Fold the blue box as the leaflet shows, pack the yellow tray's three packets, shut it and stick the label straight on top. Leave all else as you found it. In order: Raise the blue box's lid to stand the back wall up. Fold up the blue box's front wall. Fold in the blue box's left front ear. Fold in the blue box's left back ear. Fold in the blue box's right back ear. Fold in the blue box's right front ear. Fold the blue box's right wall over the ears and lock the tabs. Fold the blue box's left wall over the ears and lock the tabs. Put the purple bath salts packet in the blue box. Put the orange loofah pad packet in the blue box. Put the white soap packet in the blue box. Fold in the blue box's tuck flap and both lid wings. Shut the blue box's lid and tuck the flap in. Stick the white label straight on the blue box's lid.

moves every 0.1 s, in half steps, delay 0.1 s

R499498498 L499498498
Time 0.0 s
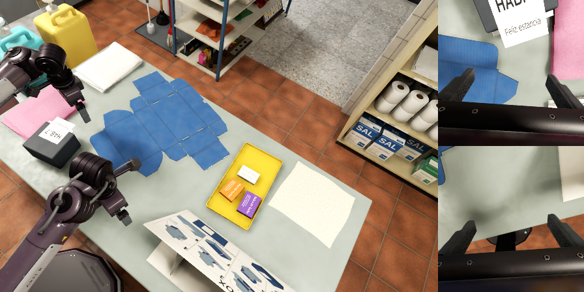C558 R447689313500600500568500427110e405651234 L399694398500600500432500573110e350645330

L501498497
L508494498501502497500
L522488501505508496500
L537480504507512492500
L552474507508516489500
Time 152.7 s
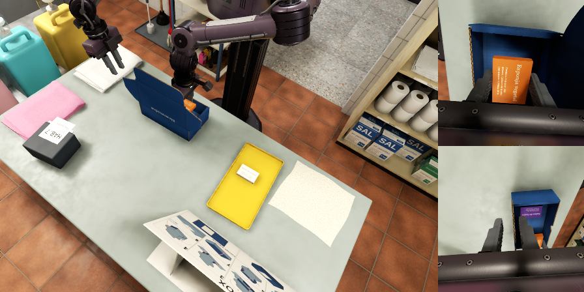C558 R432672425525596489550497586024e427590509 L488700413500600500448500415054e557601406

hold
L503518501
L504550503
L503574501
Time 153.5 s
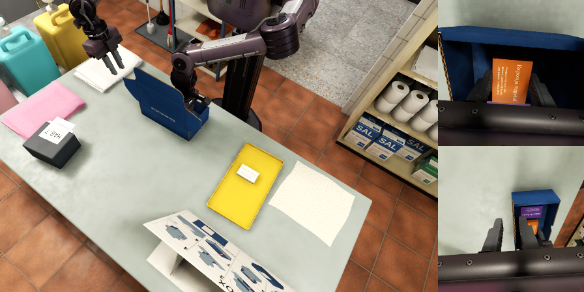C558 R432672425525596489550497586024e427590509 L488719413500600500447500415054e553612405

L503508501
hold
hold
hold
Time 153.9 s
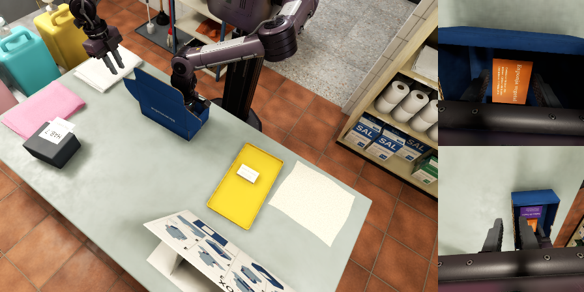C558 R432672425525596489550497586024e427590509 L488722413500600500447500415065e552614405

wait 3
L503454501e504468503
L504410500
L516396497
L530410488
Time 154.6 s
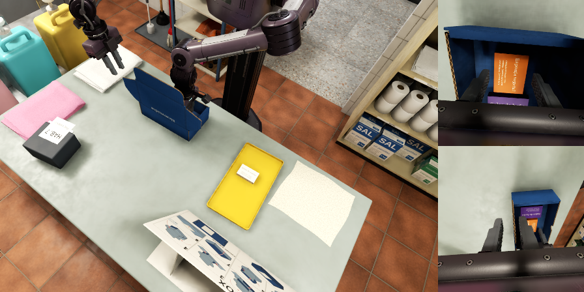C558 R432672425525596489550497586024e427590509 L488712413500600500447500415065e554608406

L557444471
L581478457500500500500
L594492451e584490485
L596496450e584490491
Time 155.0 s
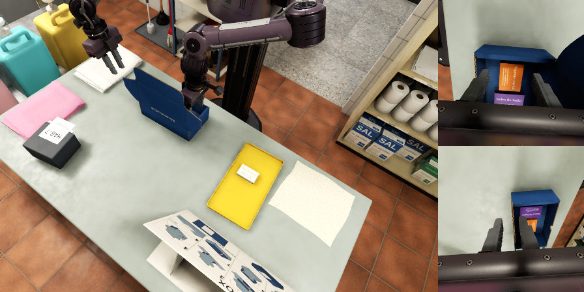C558 R432672426525596489550497586024e427590509 L500699407500600500447500415065e568601403

L590498447e580496496
L585502442e572504499
L577506433e560508500
L569510425e547510502
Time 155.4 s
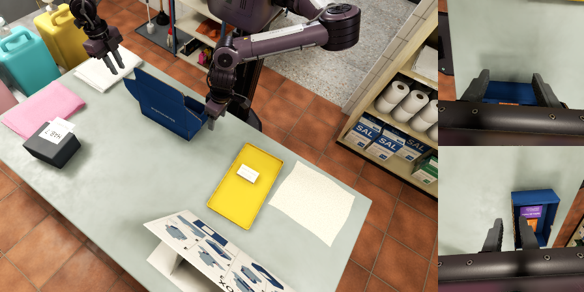C558 R432672425525596489550497586024e427590509 L520699395500600500447500415065e588599402

L562514420
L556516416500500500497e523524498
L556518416e518528496
L556518418
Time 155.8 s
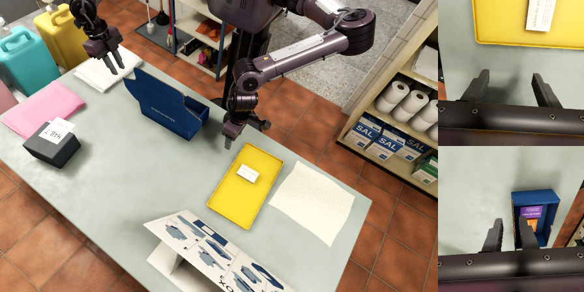C558 R432672425525596489550497586024e427590509 L534702377500600501447500415065e598603402

L556516416497498499500
L552514422e497528495
L531508454e496522495
hold
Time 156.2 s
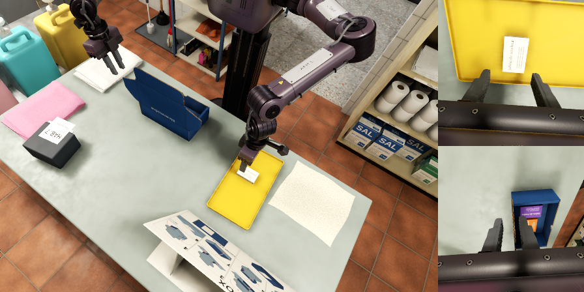C558 R432672425525596489550497586024e427590509 L546706358500600500447500415062e600608402

L499496503
hold
hold
hold
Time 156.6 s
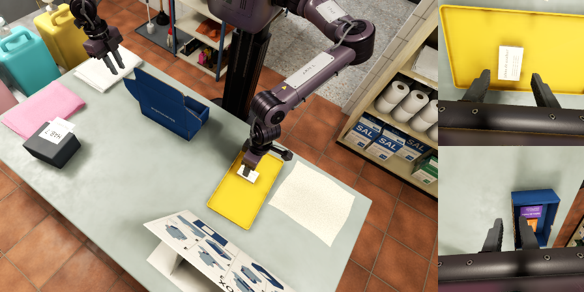C558 R432672425525596489550497586024e427590509 L547706357500600500447500415062e600608401

hold
hold
hold
L498498505
hold
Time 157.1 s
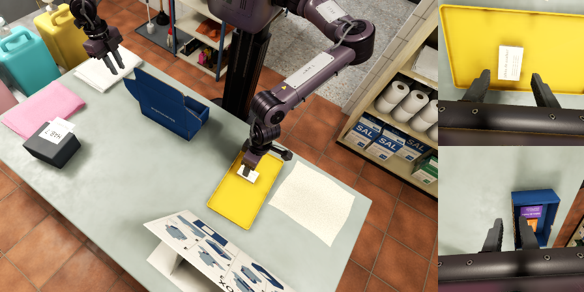C558 R432672425525596489550497586024e427590509 L547706357500600500447500415062e600608401

L500498504
hold
hold
L503538501500500500497
L503576501e480548490
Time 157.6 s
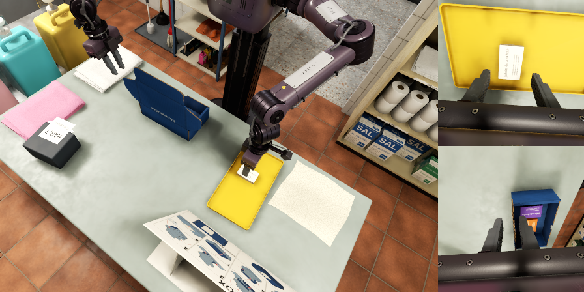C558 R432672425525596489550497586024e427590509 L547706357500600500447500415062e600608401

L504572503e485548492
L501546502
L501520502
hold
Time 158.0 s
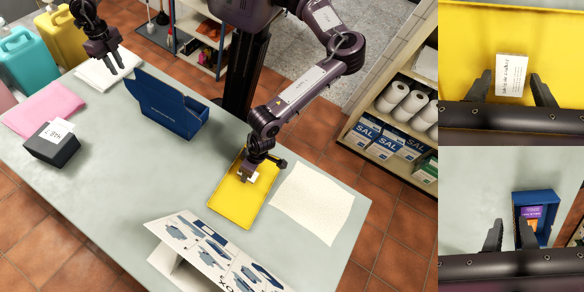C558 R432672425525596489550497586024e427590509 L547721357500600500447500415059e598617400

hold
L500496504500500500497
hold
L501498502500500500497
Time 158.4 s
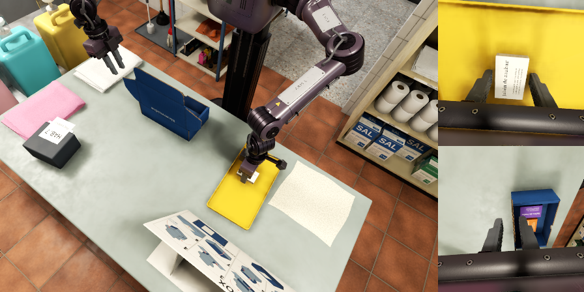C558 R432672425525596489550497586024e427590509 L547721357500600500447500415056e598617400

hold
L501498502500500500497
L500498504
L500498504500500500497
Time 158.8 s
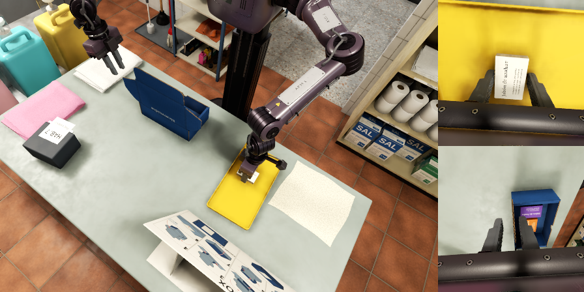C558 R432672425525596489550497586024e427590509 L547721357500600500447500415050e598617400

hold
L501498502500500500497
hold
L501498502498500501497
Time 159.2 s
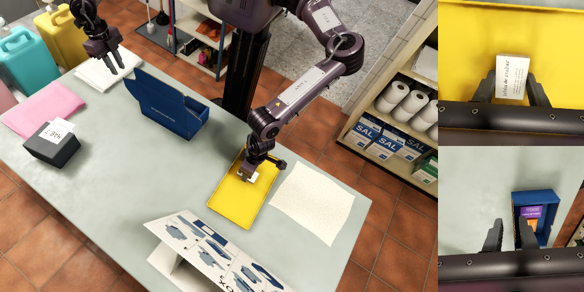C558 R432672425525596489550497586024e427590509 L547721357500600500447500415045e598617400

hold
L502498504500500500500
hold
L499498503
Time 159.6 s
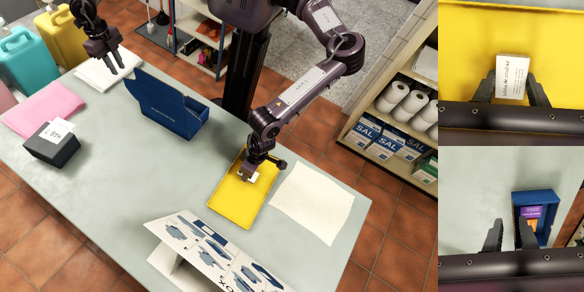C558 R432672425525596489550497586024e427590509 L547721357500600500447500415044e598617400

hold
hold
L498460505
L494424512
L479424539
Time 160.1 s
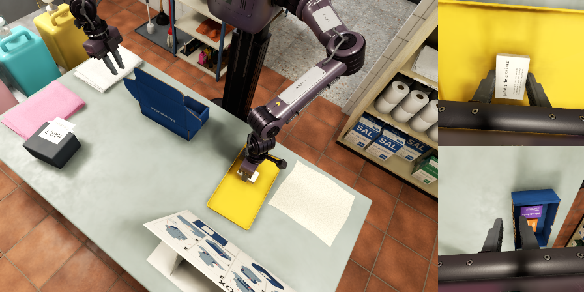C558 R432672425525596489550497586024e427590509 L547718357500600500447500415044e599616400

L462444569
L447458585e491482500
L443468591e481482498
L442474592e471486496
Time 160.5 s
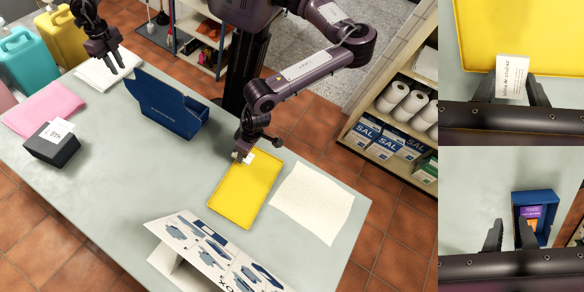C558 R432672425525596489550497586024e427590509 L539705369500600500447500415044e602610402

L439474591e462488494
L433476587e445476495
L427484583e429474496
L420490575e419488496
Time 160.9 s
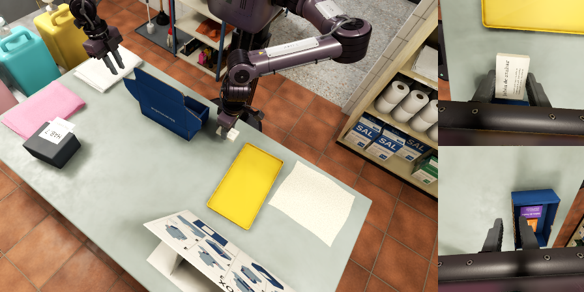C558 R432672425525596489550497586024e427590509 L525700389500600500448500415044e594606401

L413494570e411498498
L408500563e401492507
L406502558e395486516
L407502557e398496522
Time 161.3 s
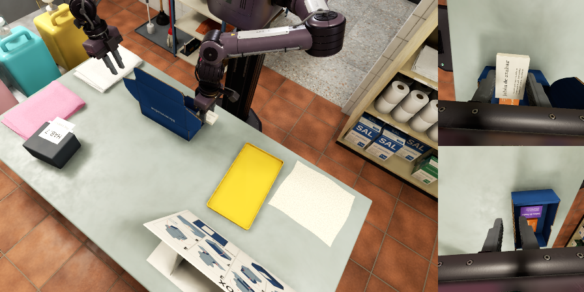C558 R432672425525596489550497586024e427590508 L506699404500600500448500415044e575603401

L406502558e400506527
L406504558501502502500e403514533
L415502554e411512537
L449500533e446510526
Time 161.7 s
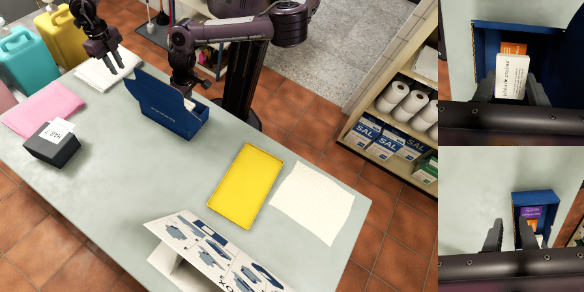C558 R432672425525596489550497586024e427590509 L484700416500600500447500415044e553603407

L485500511
hold
hold
hold
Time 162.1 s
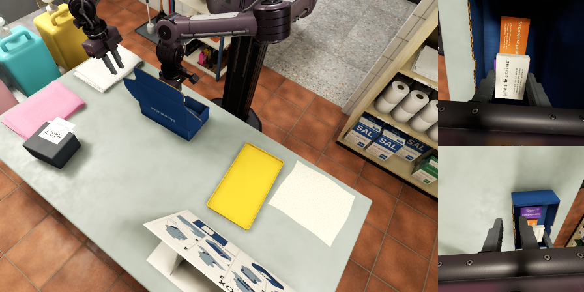C558 R432672426525596489550497586024e427590509 L477700421500600500447500415044e547604410

hold
L503498501
L504498498
hold
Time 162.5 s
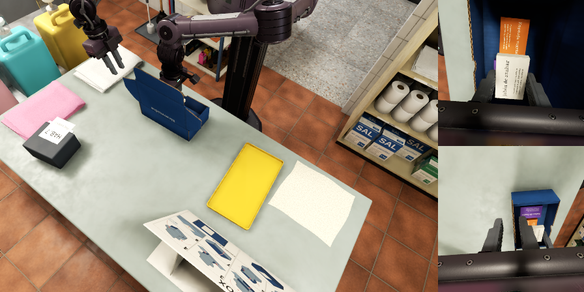C558 R432672426525596489550497586024e427590509 L478700420500600500447500415044e547604410

hold
hold
hold
L503528501
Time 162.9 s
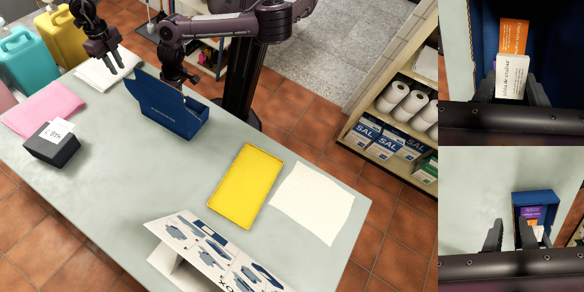C558 R432672425525596489550497586024e427590509 L478700420500600500447500415044e547604410

L503558501
L503570501
L503564501
L504546500
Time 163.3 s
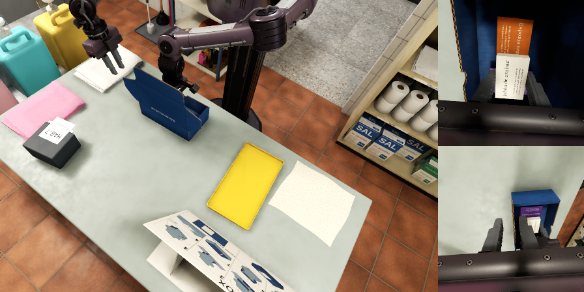C558 R432672425525596489550497586024e427590509 L478712420500600500447500415044e545611410

L504526500500498500511
L504510503
L503502501498500501500
hold
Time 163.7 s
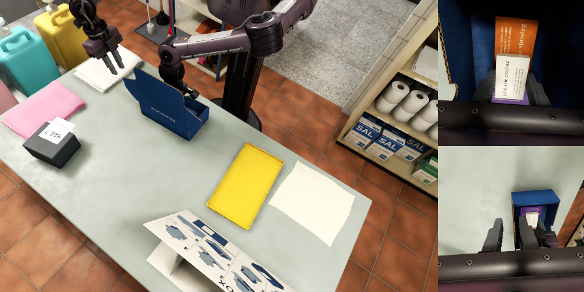C558 R432672426525596489550497586024e427590509 L478718420500600500447500415048e544615410

L503498501
hold
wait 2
L503452501e504472500
L504404500501500502496e515442499
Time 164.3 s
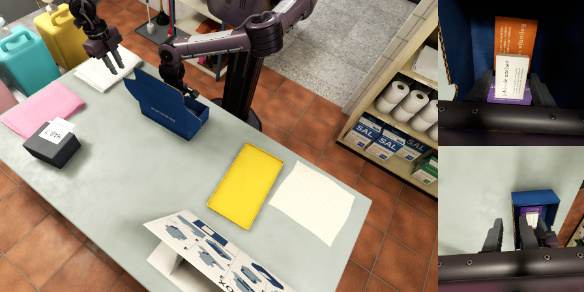C558 R432672425525596489550497586024e427590509 L478717420500600500447500415055e544615410

L514388493505500506500
L529396486511500515488
L540404477516500524500
L551410472521500530493
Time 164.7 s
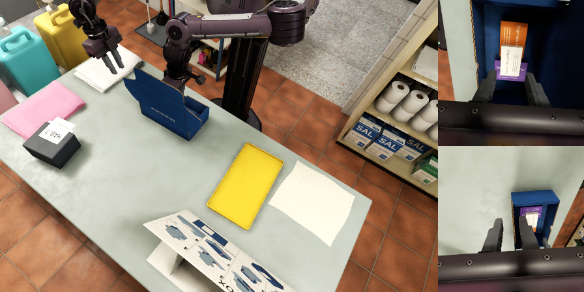C558 R432672426525596488550497586024e427590509 L481693418492600505447500415043e555603406

L554410470524500533500
L552410469524500533492e639502490
L548410466523498535500e628508504
L539414462524498537500e614518512
